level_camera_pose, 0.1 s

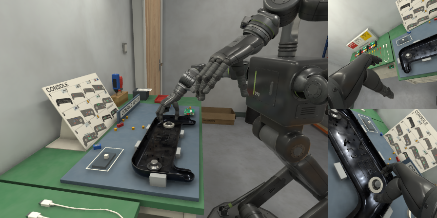R 27 368 931, -1 100 0, -94 -1 -34, 68, tips 15 5 124, 24 88 125, 7 88 125, -10 40 64, -22 39 57. L 145 114 463, 0 100 0, 99 0 13, 96, tips 15 12 123, 21 -106 124, 4 -106 125, -13 -107 122, -28 -104 102. Base. Camera 428, 0 32 95, 100 -1 0
R507592483499600500406499466068t500500500i500500500m500500500r500500500l500500500 L536529366500600500599500513096t500500500i500500500m500500500r500500500l500500500 B500500500

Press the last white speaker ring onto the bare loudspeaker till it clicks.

R505584492499600501404499471069r500500501l500500501
